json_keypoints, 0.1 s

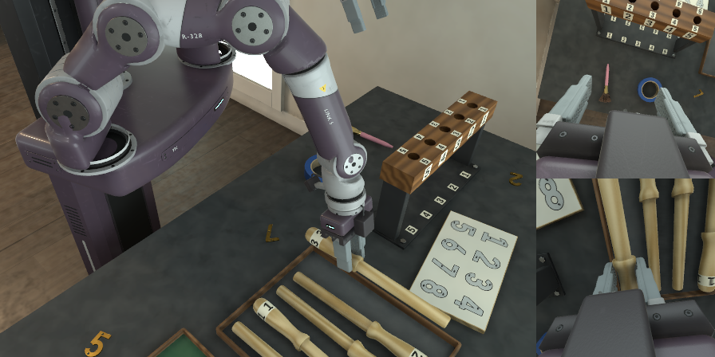R 489 -63 99, 21 -7 -98, -32 -95 0, 31. L 371 403 364, 49 -13 -86, -26 -96 0, 94. Base. Camera 575 -654 797, -30 69 -66, 92 40 0
{"right": {"points": [464.8, -54.4, 216.1, 497.6, -39.0, 98.9, 481.3, -87.3, 99.1]}, "left": {"points": [312.7, 418.7, 467.8, 356.1, 347.6, 364.4, 386.0, 457.5, 364.1]}, "base": [0.0, 0.0, 0.000]}

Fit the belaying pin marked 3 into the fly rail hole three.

{"right": {"points": [463.3, -49.3, 235.3, 496.7, -42.7, 119.8, 489.2, -61.1, 118.3]}, "left": {"points": [312.5, 418.7, 467.9, 355.9, 347.6, 364.4, 385.9, 457.5, 364.2]}}
